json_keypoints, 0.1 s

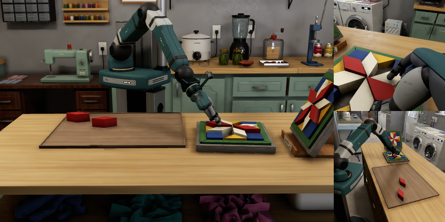R 333 674 70, -27 54 -80, 89 45 0, 32, tips 15 14 125, 15 78 125, 7 43 70. Base. Camera 1630 1239 506, -82 -50 -27, -52 85 -1
{"arm": {"points": [365.0, 609.9, 165.9, 309.9, 662.5, 69.7, 356.0, 685.8, 69.9], "thumb": [14.8, 14.0, 124.7], "index": [15.0, 78.3, 125.2], "middle": [6.7, 43.1, 70.4]}, "base": [0.0, 0.0, 0.000]}

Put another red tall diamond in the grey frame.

{"arm": {"points": [365.0, 610.2, 177.7, 309.1, 662.4, 81.4, 356.8, 686.5, 81.6], "thumb": [14.9, 13.6, 124.6], "index": [14.9, 79.6, 125.2], "middle": [6.7, 43.2, 73.5]}}
